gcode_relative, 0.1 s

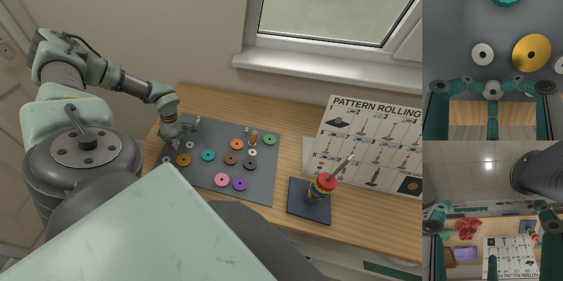R 385 -399 465, 0 0 -100, 0 100 0, 142, tips 0 -82 147, 71 41 147, -71 41 147. L 296 524 28, 0 0 -100, -45 -89 0, 28, tips 0 23 132, 19 -11 131, -18 -10 131. Base. Head 48 52. Camera 74 57 696, 40 45 -79, 74 -67 0

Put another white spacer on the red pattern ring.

T2 G91 G1 X6.7 Y-17.8 Z12.5 A0.0 B0.0 C0.0 S12.8
